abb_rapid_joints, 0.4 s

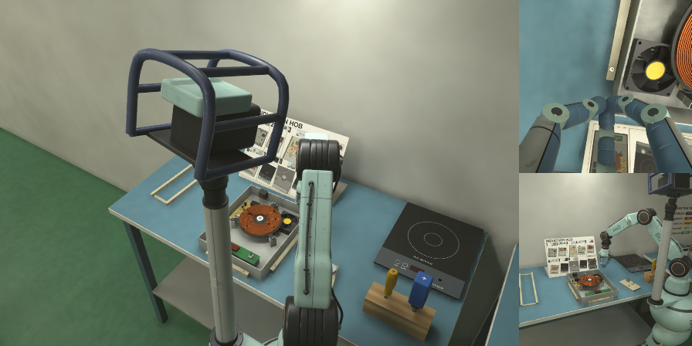R joints -29 38 89 -3 49 -39, 488 272 106, 0 0 -100, 35 94 0, 0, tips 0 -7 145, 7 5 146, -6 5 146. Torso joints 316. Base. Camera -490 -236 1201, 62 45 -64, 56 -83 -4
MoveAbsJ [-28.9,38.4,88.8,-2.9,48.7,-38.9], vmax, fine, tool0;
g_MoveTo 0.0;
Set_thumb [0.0,-7.3,145.4];
Set_index [7.3,4.8,145.9];
Set_middle [-6.1,5.0,146.3];
Set_torso [316.5];
Set_base [0.0,0.0,0.0];

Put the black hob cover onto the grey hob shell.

MoveAbsJ [-29.0,38.4,88.8,-2.9,48.7,-38.8], vmax, fine, tool0;
Set_thumb [0.0,-4.3,144.4];
Set_index [4.2,4.1,144.5];
Set_middle [-2.9,2.7,144.3];
Set_base [8.1,-14.1,0.0];
